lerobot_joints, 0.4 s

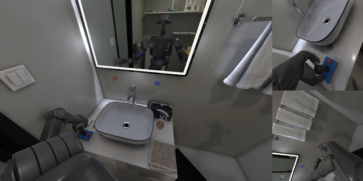R joints -6 32 45 120 93 -70 74, 384 -362 1127, 41 91 9, 85 -35 -38, 96, tips 15 -12 123, 21 106 124, 4 106 125, -13 107 122, -28 104 102. L joints -25 26 65 98 55 -90 -57, 132 610 811, -20 9 -98, -97 12 21, 39, tips 16 -20 125, 24 -74 126, 6 -73 125, -10 -41 60, -22 -40 53. Torso joints 333. Base. Head 35 36. Camera 67 51 1440, 65 47 -60, 58 -82 -1
{"right_j1.pos": -5.9, "right_j2.pos": 31.9, "right_j3.pos": 45.0, "right_j4.pos": 120.4, "right_j5.pos": 93.3, "right_j6.pos": -69.5, "right_j7.pos": 73.7, "right_grip.pos": 100, "right_thumb_x.pos": 14.9, "right_thumb_y.pos": -12.0, "right_thumb_z.pos": 123.1, "right_index_x.pos": 21.1, "right_index_y.pos": 105.6, "right_index_z.pos": 124.2, "right_middle_x.pos": 3.9, "right_middle_y.pos": 106.3, "right_middle_z.pos": 125.3, "right_ring_x.pos": -12.6, "right_ring_y.pos": 106.7, "right_ring_z.pos": 121.6, "right_little_x.pos": -28.2, "right_little_y.pos": 104.4, "right_little_z.pos": 102.2, "left_j1.pos": -25.0, "left_j2.pos": 25.9, "left_j3.pos": 65.1, "left_j4.pos": 98.4, "left_j5.pos": 55.0, "left_j6.pos": -90.2, "left_j7.pos": -56.7, "left_grip.pos": 41, "left_thumb_x.pos": 15.6, "left_thumb_y.pos": -19.6, "left_thumb_z.pos": 124.6, "left_index_x.pos": 23.6, "left_index_y.pos": -73.7, "left_index_z.pos": 125.8, "left_middle_x.pos": 5.9, "left_middle_y.pos": -73.4, "left_middle_z.pos": 125.2, "left_ring_x.pos": -9.7, "left_ring_y.pos": -41.5, "left_ring_z.pos": 59.7, "left_little_x.pos": -22.1, "left_little_y.pos": -40.4, "left_little_z.pos": 53.4, "t1.pos": 333.2, "forward.pos": 0.0, "left.pos": 0.0, "turn_left.pos": 0.0, "pan.pos": 35.3, "tilt.pos": 36.0}

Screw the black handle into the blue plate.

{"right_j1.pos": -5.9, "right_j2.pos": 31.9, "right_j3.pos": 45.0, "right_j4.pos": 120.4, "right_j5.pos": 93.3, "right_j6.pos": -69.5, "right_j7.pos": 73.7, "right_grip.pos": 100, "right_thumb_x.pos": 14.9, "right_thumb_y.pos": -12.0, "right_thumb_z.pos": 123.1, "right_index_x.pos": 21.1, "right_index_y.pos": 105.6, "right_index_z.pos": 124.3, "right_middle_x.pos": 3.9, "right_middle_y.pos": 106.3, "right_middle_z.pos": 125.3, "right_ring_x.pos": -12.6, "right_ring_y.pos": 106.7, "right_ring_z.pos": 121.6, "right_little_x.pos": -28.2, "right_little_y.pos": 104.3, "right_little_z.pos": 102.2, "left_j1.pos": -24.9, "left_j2.pos": 26.0, "left_j3.pos": 65.1, "left_j4.pos": 98.6, "left_j5.pos": 55.0, "left_j6.pos": -90.4, "left_j7.pos": -56.5, "left_grip.pos": 39, "left_thumb_x.pos": 15.2, "left_thumb_y.pos": -20.4, "left_thumb_z.pos": 124.6, "left_index_x.pos": 23.6, "left_index_y.pos": -74.3, "left_index_z.pos": 125.7, "left_middle_x.pos": 5.9, "left_middle_y.pos": -73.6, "left_middle_z.pos": 125.1, "left_ring_x.pos": -9.7, "left_ring_y.pos": -40.1, "left_ring_z.pos": 64.9, "left_little_x.pos": -20.8, "left_little_y.pos": -39.0, "left_little_z.pos": 59.5, "t1.pos": 333.2, "forward.pos": 0.0, "left.pos": 0.0, "turn_left.pos": 0.0, "pan.pos": 35.2, "tilt.pos": 35.9}
